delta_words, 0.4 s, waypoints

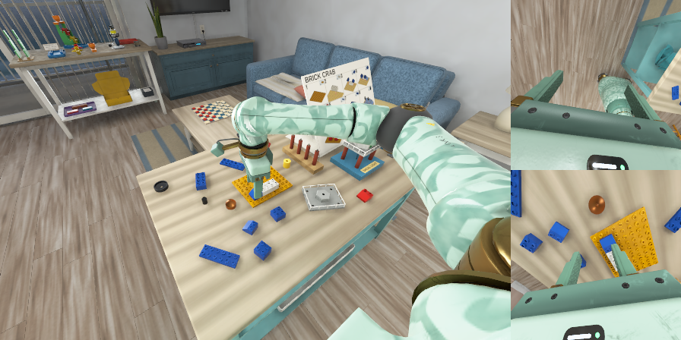R -3 416 397, 1 100 1, -31 -1 95, 54. L -553 216 56, 0 100 0, 83 0 56, 110. Base. Camera 1279, 0 67 74, 100 0 0

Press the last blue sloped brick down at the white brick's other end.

R left 11 down 6 near 67 cw 34 tipleft 1 L right 0
